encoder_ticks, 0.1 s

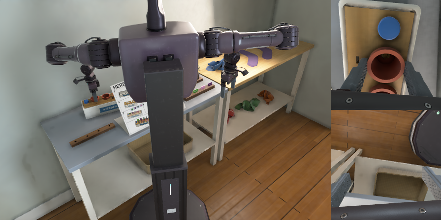R joints 68 100 -92 127 -69 -11 71, 278 -400 197, 0 0 -100, -70 72 0, 110. L joints 73 53 -101 71 -64 -2 34, 507 385 100, 0 0 -100, 96 28 0, 55. Torso joints 872. Base. Camera -906 75 985, 80 -8 -59, -13 -99 -4
2826,3189,1005,3496,1262,1927,2853,110,2878,2651,904,2855,1323,2023,2440,55,872,0,0,2048

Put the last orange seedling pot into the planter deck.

2826,3190,1005,3497,1262,1927,2853,110,2872,2648,904,2849,1330,2023,2438,48,872,0,0,2048
